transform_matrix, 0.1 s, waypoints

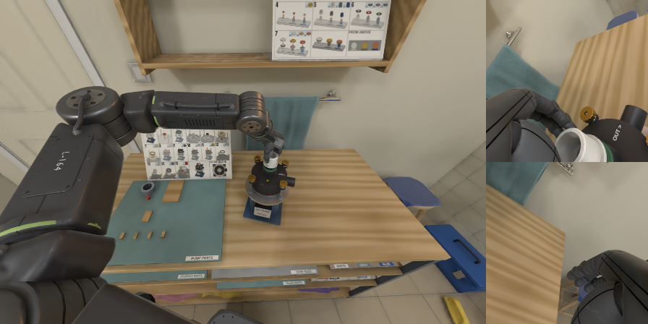R 419 -385 383, 0 0 -100, 100 0 0, 81, tips 13 -10 103, 18 89 104, 3 90 105, -11 90 102, -24 88 86. L 538 59 282, 0 0 -100, -90 43 0, 33, tips 13 -16 104, 20 -61 105, 5 -61 105, -9 -35 47, -18 -35 42. Base. Head 18 42. Camera 133 24 616, 71 23 -67, 31 -95 0
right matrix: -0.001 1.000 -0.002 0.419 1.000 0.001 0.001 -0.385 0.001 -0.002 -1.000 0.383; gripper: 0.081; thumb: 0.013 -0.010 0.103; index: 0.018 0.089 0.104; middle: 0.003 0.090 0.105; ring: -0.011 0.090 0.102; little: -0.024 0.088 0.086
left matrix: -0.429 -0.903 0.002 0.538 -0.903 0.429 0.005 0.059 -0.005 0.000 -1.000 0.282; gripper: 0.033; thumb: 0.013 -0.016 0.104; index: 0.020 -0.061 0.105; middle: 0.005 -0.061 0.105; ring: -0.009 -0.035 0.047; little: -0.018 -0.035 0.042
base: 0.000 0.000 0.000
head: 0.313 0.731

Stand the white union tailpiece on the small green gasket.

right matrix: -0.001 1.000 -0.001 0.419 1.000 0.001 0.001 -0.385 0.001 -0.001 -1.000 0.383
left matrix: -0.420 -0.908 -0.002 0.538 -0.908 0.420 0.002 0.059 -0.001 0.002 -1.000 0.280; gripper: 0.019; thumb: 0.014 -0.027 0.102; index: 0.019 -0.055 0.104; middle: 0.005 -0.055 0.103; ring: -0.008 -0.035 0.047; little: -0.018 -0.034 0.043
base: 0.000 0.000 0.001
head: 0.308 0.734
